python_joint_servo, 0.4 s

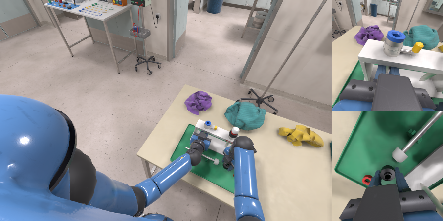R joints -14 19 71 0 -91 -126, 539 -100 24, 0 0 -100, 64 77 0, 40. L joints -23 4 78 -60 -25 65, 632 72 91, 94 0 -34, 0 -100 0, 15. Torso joints 795. Base. Camera 98 36 867, 56 30 -77, 47 -88 0
right.servo_j([-0.244, 0.340, 1.245, 0.003, -1.587, -2.203])
right.gripper.move(0.040)
left.servo_j([-0.400, 0.071, 1.355, -1.044, -0.440, 1.143])
left.gripper.move(0.015)
torso.move(0.795)
base.move(0.000, 0.000, 0.000)

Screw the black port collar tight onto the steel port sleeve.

right.servo_j([-0.245, 0.336, 1.291, 0.003, -1.629, -2.202])
right.gripper.move(0.029)
left.servo_j([-0.400, 0.070, 1.356, -1.045, -0.440, 1.143])
left.gripper.move(0.000)
